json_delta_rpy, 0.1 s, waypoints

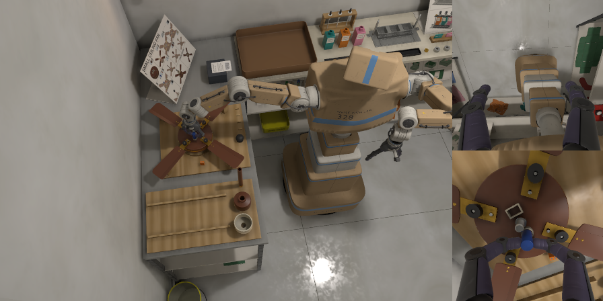R 10 -797 106, 0 0 -100, 49 87 0, 13, tips 0 -16 129, 0 14 130. L 282 92 152, 0 0 -100, 0 -100 0, 126, tips 0 75 146, 0 -74 147. Base. Camera 970 -629 1754, -46 -1 -89, 11 99 -7

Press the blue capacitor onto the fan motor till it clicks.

{"right": {"position": {"x": -0.1, "y": 0.3, "z": -5.7}, "rotation": {"roll": 0.2, "pitch": 0.0, "yaw": -0.3}, "grip": 0.00, "thumb": {"thumb_x": 0.0, "thumb_y": 13.5, "thumb_z": -7.5}, "index": {"index_x": 0.0, "index_y": -22.1, "index_z": -14.8}}, "left": {"position": {"x": 0.1, "y": -0.2, "z": 0.0}, "rotation": {"roll": -0.1, "pitch": -0.1, "yaw": 0.0}}, "base": {"forward": 0.1, "left": 0.4, "turn_left": 0.0}}
